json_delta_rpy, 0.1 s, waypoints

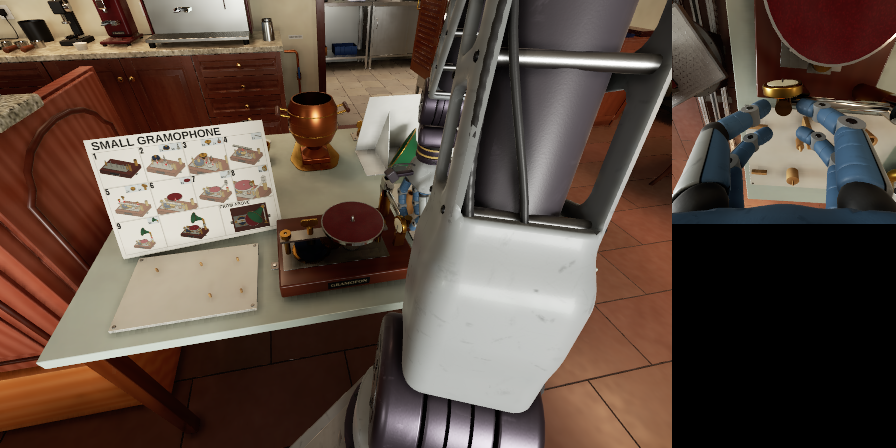R 551 -321 144, -1 1 -100, 91 -41 -1, 27, tips 19 -22 147, 18 22 147, -18 22 147, -18 -22 147. Base. Head -41 42. Camera 298 136 569, 56 -48 -67, -65 -76 0

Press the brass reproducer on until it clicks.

{"arm": {"grip": 0.08, "thumb": {"thumb_x": 0.0, "thumb_y": 8.6, "thumb_z": 0.0}, "index": {"index_x": 0.0, "index_y": -9.9, "index_z": 0.0}, "middle": {"middle_x": 0.0, "middle_y": -8.4, "middle_z": 0.0}, "ring": {"ring_x": 0.0, "ring_y": 10.0, "ring_z": 0.1}}, "base": {"forward": 0.0, "left": 0.5, "turn_left": 0.0}, "head": {"pan": 0.2, "tilt": 0.1}}
